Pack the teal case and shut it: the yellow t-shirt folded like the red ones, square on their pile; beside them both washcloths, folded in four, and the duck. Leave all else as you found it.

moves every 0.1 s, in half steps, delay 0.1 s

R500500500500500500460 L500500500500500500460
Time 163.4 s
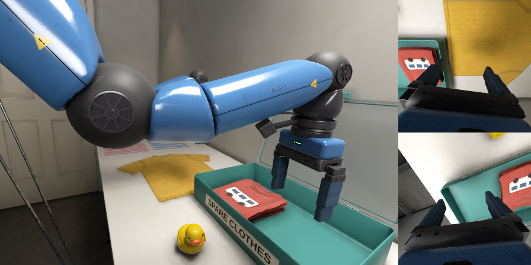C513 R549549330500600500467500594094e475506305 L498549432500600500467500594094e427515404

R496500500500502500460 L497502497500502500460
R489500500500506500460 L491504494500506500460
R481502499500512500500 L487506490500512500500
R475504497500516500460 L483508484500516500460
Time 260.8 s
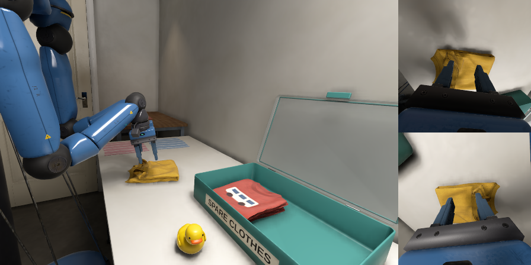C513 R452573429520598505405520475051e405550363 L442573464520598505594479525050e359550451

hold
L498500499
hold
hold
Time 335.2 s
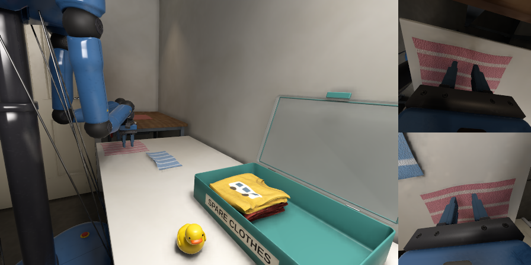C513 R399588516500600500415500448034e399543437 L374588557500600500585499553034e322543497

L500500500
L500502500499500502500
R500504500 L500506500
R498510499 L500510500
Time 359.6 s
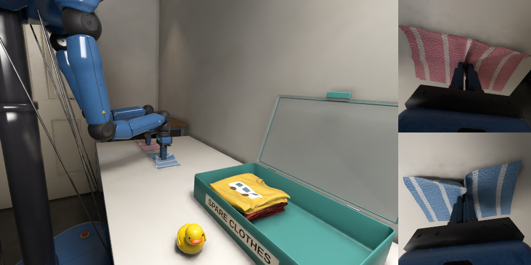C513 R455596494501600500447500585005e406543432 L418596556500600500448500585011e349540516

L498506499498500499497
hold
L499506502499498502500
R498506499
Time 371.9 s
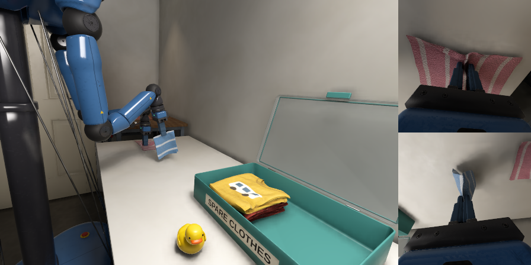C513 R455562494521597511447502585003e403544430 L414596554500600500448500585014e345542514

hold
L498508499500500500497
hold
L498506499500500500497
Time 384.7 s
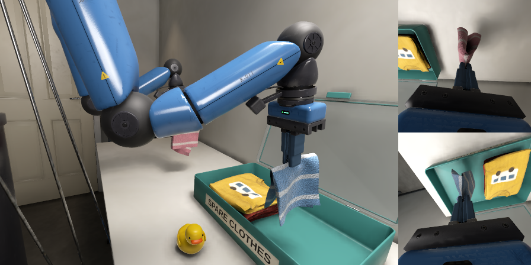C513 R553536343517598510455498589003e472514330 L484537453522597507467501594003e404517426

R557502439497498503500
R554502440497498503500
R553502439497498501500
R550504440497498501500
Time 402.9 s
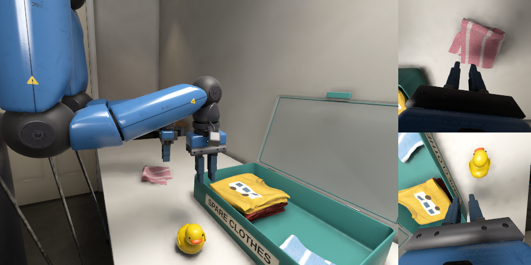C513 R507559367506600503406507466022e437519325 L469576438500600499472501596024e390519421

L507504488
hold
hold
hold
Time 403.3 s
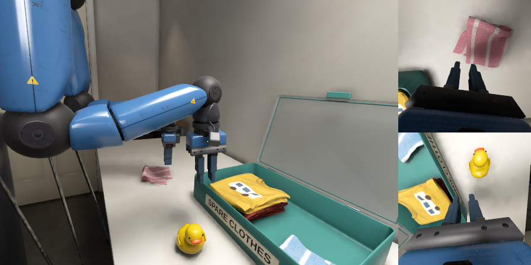C513 R507559367506600503406507466022e437519325 L471577435500600500474500597024e392519422

L499506508500498500504
L498512514500494500500
L499520519500492500500
L499526523500490500500
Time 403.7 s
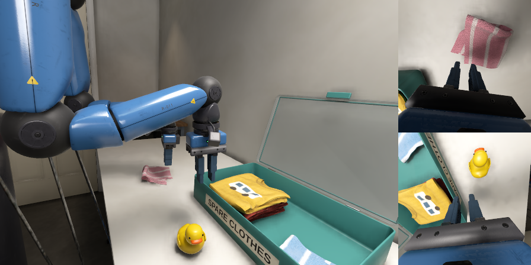C513 R507559367506600503406507466022e437519325 L470579437500600500472500596024e392519422

L500530522500488500500
L501532520498488499500
L501532513498488499500
L499532508500488500500
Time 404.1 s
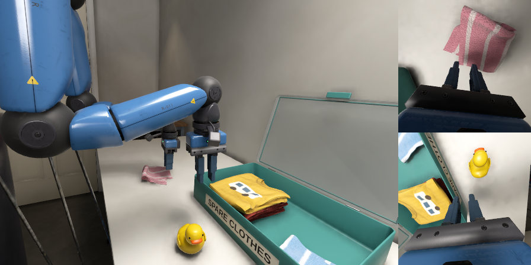C513 R507559367506600503406507466022e437519325 L471586442500600499463501593028e393519422

L499534504
L500534500501496498500
L500528500501496498500
L498520499
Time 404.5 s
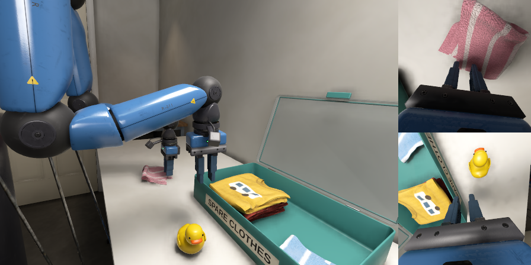C513 R507559367506600503406507466022e437519325 L470593442500600499458501591028e394519423

L500510500
hold
hold
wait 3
L500502500
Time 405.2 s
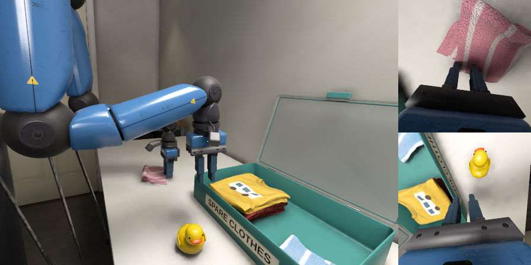C513 R507559367506600503406507466022e437519325 L470595443500600500458501591028e395519423

hold
L500502500
hold
hold
L500502500
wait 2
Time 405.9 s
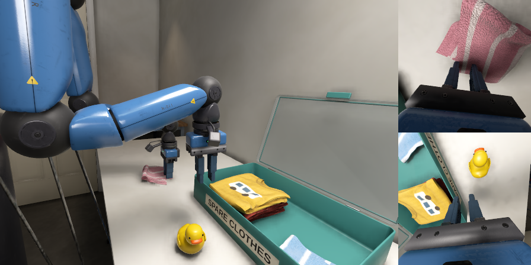C513 R507559367506600503406507466022e437519325 L470596443500600500458500591028e395519423

hold
L500502500
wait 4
L500504500500500500497
hold
L500502500
L500502500500500500496
hold
L500502500500500500497
hold
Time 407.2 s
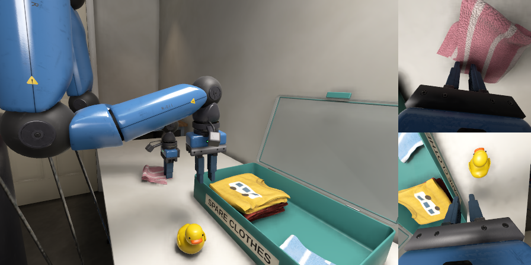C513 R507559367506600503406507466022e437519325 L470596443500600500458500591024e395519423

L500502500500500500497
hold
L498502499498500499497
hold
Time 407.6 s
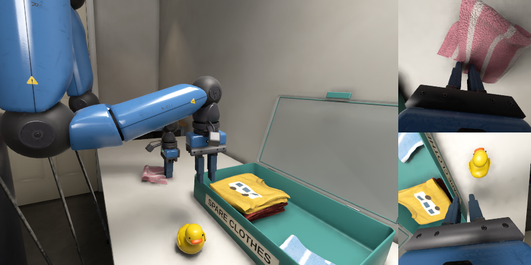C513 R507559367506600503406507466022e437519325 L470596443500600500458500591018e395519423

L500504500500500500497
hold
L498502499500500500497
hold
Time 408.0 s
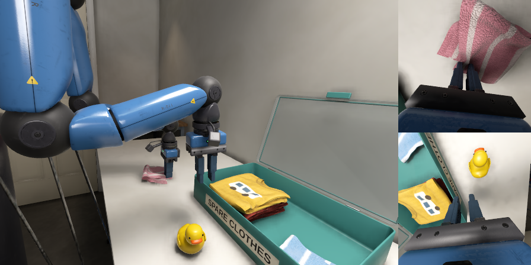C513 R507559367506600503406507466022e437519325 L470596443500600500458500591013e395519423

L500502500500500500497
L500504500
hold
hold
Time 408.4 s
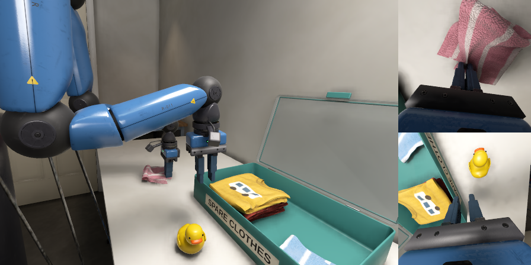C513 R507559367506600503406507466022e437519325 L471596443500600500458500591008e395519423

L500502500
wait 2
L498502499500500500497
L498502499500500500505
hold
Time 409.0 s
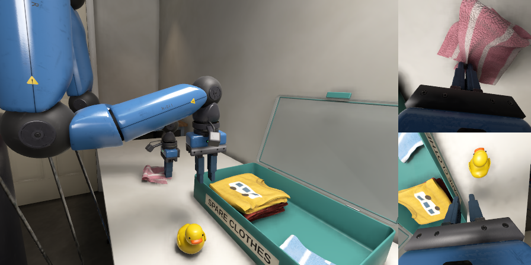C513 R507559367506600503406507466022e437519325 L470596443500600500458500591008e395519423

hold
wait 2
L500502500500500500497
hold
hold
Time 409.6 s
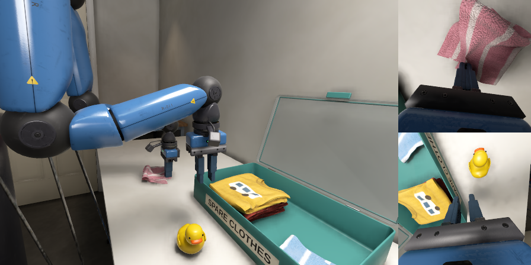C513 R507559367506600503406507466022e437519325 L470596442500600500458500591003e395519423

L500502500500500500508
hold
hold
hold
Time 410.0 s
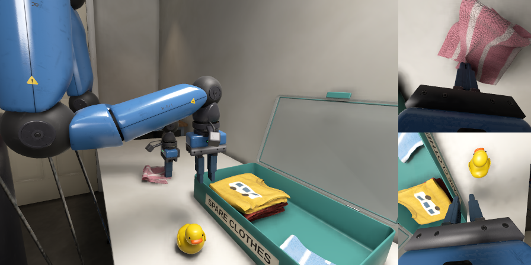C513 R507559367506600503406507466022e437519325 L470596442500600500458500591001e395519423

hold
L500500500
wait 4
L499492502500498500500
L497482501500496500500
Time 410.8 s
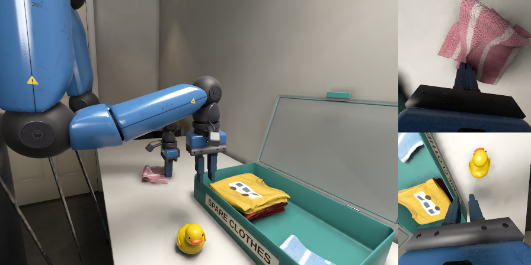C513 R507559367506600503406507466022e437519325 L471596442500600500458500591002e395519423

L495472502500494500500
L492468503500492500500
L490470503500488500500
L490474503500486500500
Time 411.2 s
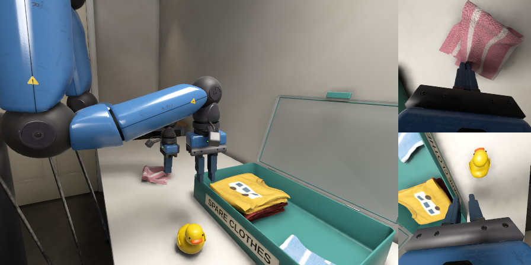C513 R507559367506600503406507466022e437519325 L470590443500600500454500589002e393519422

L491478505500488500500
L489480506502488501500
L487484506502486501500
L488488504500488500500
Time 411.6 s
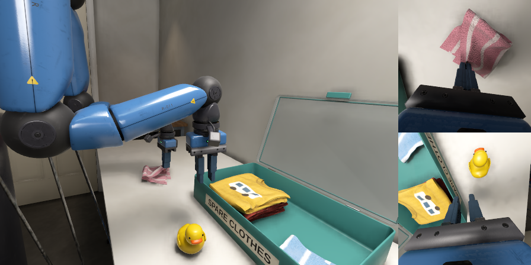C513 R507559367506600503406507466022e437519325 L467585444500600500445500584002e391519422

L490492504500490500500
L492496503500492500500
hold
hold
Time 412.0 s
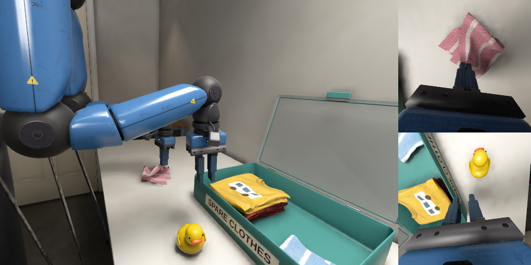C513 R507559367506600503406507466022e437519325 L465583445500600500439500579002e389519421

hold
R495500507500496500508 L497498503496498499497
R490500513500492500500 L491494505493498497500
R485500520499488502500 L486490507490496494500
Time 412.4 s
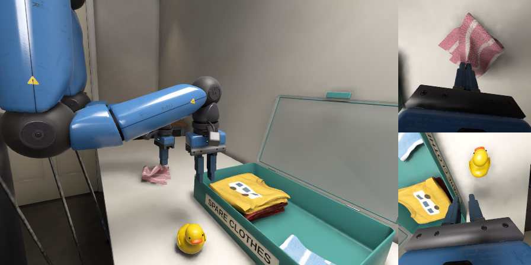C513 R506560368506600503407507465022e437519325 L464583445501600498438502578002e388519421

R481500527499484502500 L483488510486494492505
R475500535497480501500 L482486512484494491500
R473502541497478501500 L480488513482492491500
R471502546499474502500 L480490513480492490500
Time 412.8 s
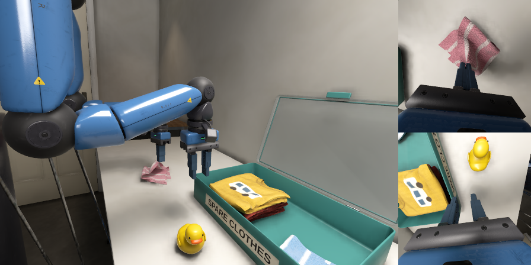C513 R502560374505600503412506452030e438519324 L461580448507599487435514575002e385519420

R467504549499472502500 L480492513480492490500
R467504549499472504500 L478496513481492493500
R467504549499472504500 L478500511481494493500
R466506551497472501500 L478500511480494492500
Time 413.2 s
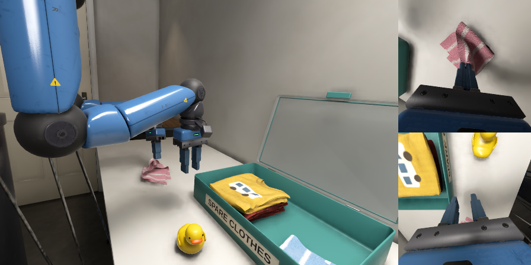C513 R495561385503600502424503435030e440519326 L456579450515595473432530567002e383519418

R466506551497472501500 L478500513480494492500
R467506549499470504500 L478500513480494492500
R467508549499470504500 L478500511481494493500
R469508550499472502500 L479500509481494493500
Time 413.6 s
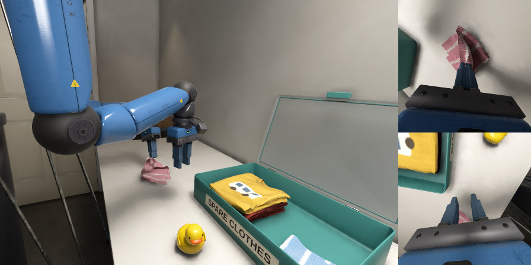C513 R488562396501600500440501420030e443519330 L451579453523589460432544558002e384519417

R469510550499472502500 L482498508483494493500
R468512552499472502500 L484500507487496495500
R466516551502472501500 L490500504493498497500
R467522549502472501500
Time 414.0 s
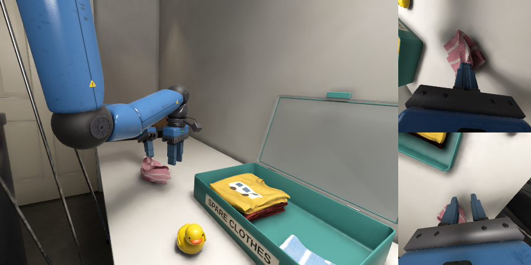C513 R481565408500600499459499409030e446518336 L447579455529582451432553550002e386519418

R469526550500472500500 L499498502498500499500
R469530550500472500500
R469534550502472501500 L500500500
R472534549502472501500
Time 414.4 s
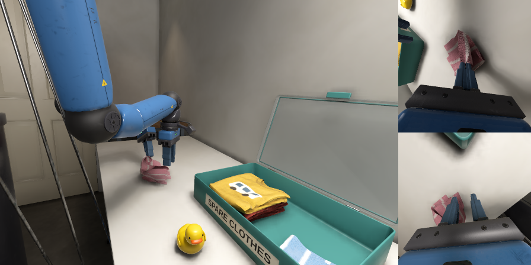C513 R473571419500600499480499402030e447517343 L447579455529582450432554550002e386519419

R473532545502476501500
R476528538502480501500
R481524531500482500500
R487518523500486500500
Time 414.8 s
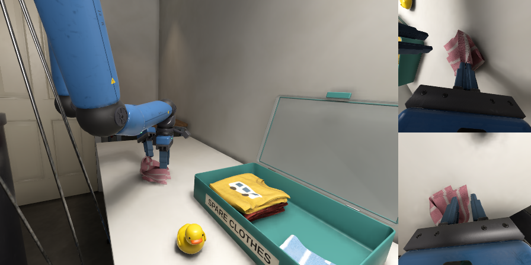C513 R468578428500600500498500400030e448516350 L447579455529582450432554550002e386519419

R490512515502492501500
R495506507500496500500
R499502504
hold
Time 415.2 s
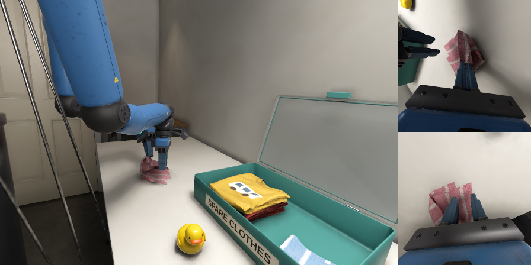C513 R466581431500600499503499400030e448515354 L447579455529582450432554550002e386519419

hold
R499504504
R497512507
R496520511502502501500
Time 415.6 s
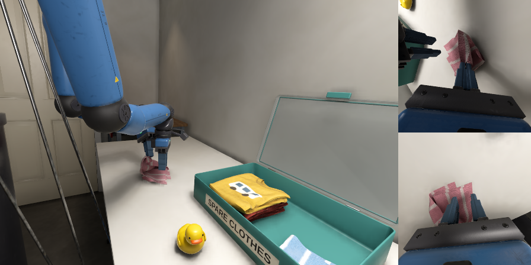C513 R466582432500600500503500400030e448515354 L447579455529582450432554550002e386519419

R495526513
R496528511
R497528507500502500500
R499530504
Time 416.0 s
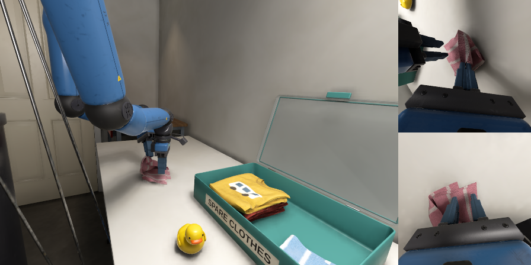C513 R465587435500600500502500400030e448514357 L447579455529582450432554550002e386519419

R497530501
R497524501
R500518500
hold
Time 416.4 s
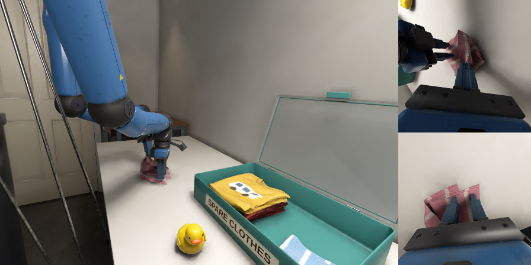C513 R465593435500600500502500400030e449513360 L447579455529582450432554550002e386519419

R500502500
hold
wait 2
R500502500
R500504500
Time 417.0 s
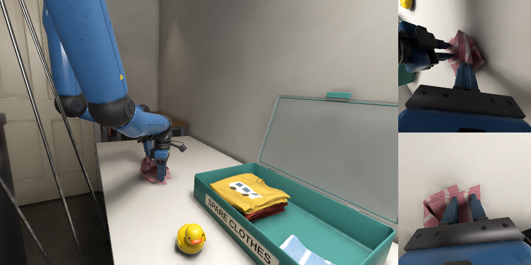C513 R465594435500600500502500400030e449513360 L447579455529582450432554550002e386519419

R500506500
R500506500
R500506500
R500506500
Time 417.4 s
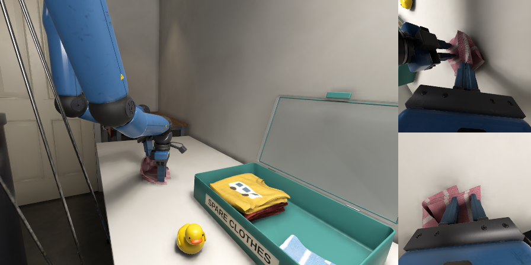C513 R465596435500600500502500400030e449513360 L447579455529582450432554550002e386519419

R500506500
R501506498
R501506498500500500500
hold
hold
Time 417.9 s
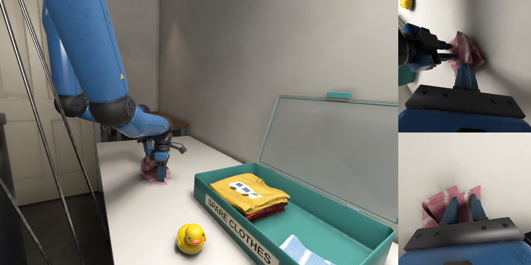C513 R465596435500600501502501400030e449512361 L447579455529582450432554550002e386519419

hold
R499504497
hold
hold
R501504498500500500497
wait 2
R499506497500500500508
R499506497498500499497
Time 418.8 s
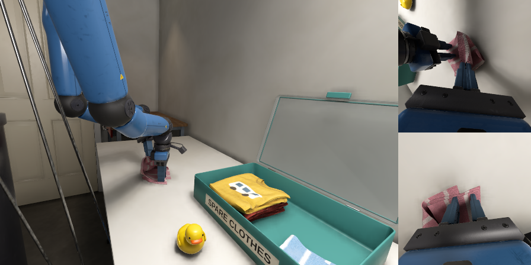C513 R465596435500600501502501400027e449513360 L447579455529582450432554550002e386519419

R499504497
hold
R499506497499500502497
hold
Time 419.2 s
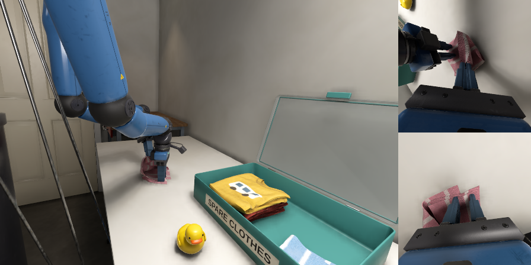C513 R465596435500600501502501400024e449512361 L447579455529582450432554550002e386519419

R500504496500500500497
hold
R501506498498500499497
hold
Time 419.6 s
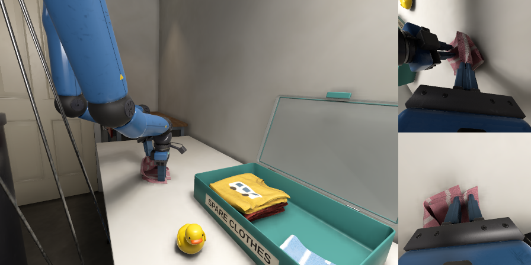C513 R465596435500600501502501400018e449513360 L447579455529582450432554550002e386519419

R499506497499500502497
hold
R500504496500500500497
hold
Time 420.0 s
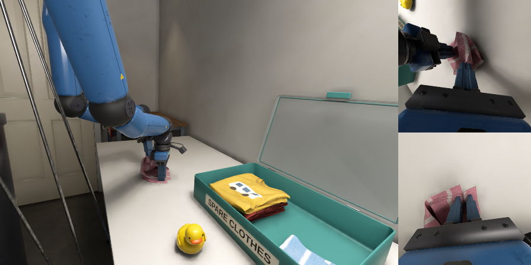C513 R465596435500600501502501400012e449512361 L447579455529582450432554550002e386519419

R499506497498500499497
hold
R499506497499500502497
hold
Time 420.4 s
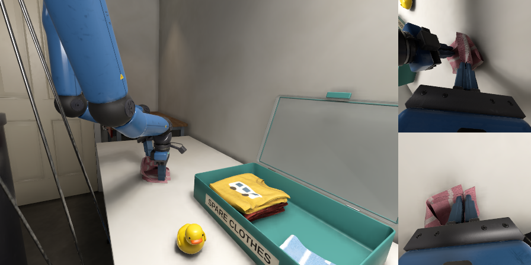C513 R465596435500600501502501400006e449512361 L447579455529582450432554550002e386519419

hold
R499504497
hold
R501506498
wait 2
R501494498500502500500
R500488496498504499500
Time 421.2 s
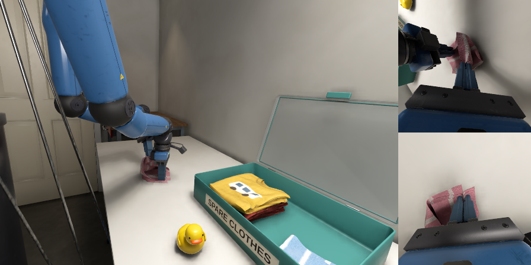C513 R465596435500600501502501400006e449512361 L447579455529582450432554550002e386519419

R500482496498506499500
R500474496500506500500
R498470495500506500500
R498472495498506499500
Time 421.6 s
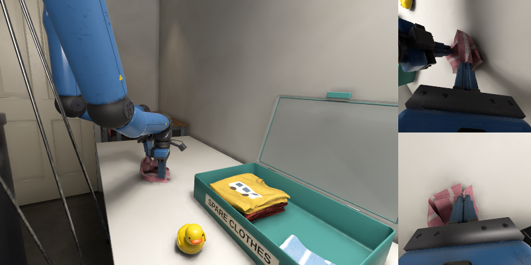C513 R465592435500600501498501400006e448513358 L447579455529582450432554550002e386519419

R499476497498506499500
R500480500
R500490500499502502500
hold
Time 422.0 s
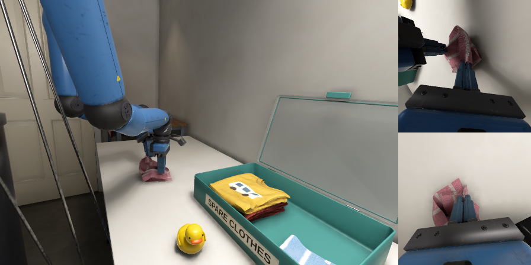C513 R464587434501600500494500400006e448514357 L447579455529582450432554550002e386519419

hold
hold
R493496495
R486492488501496498500
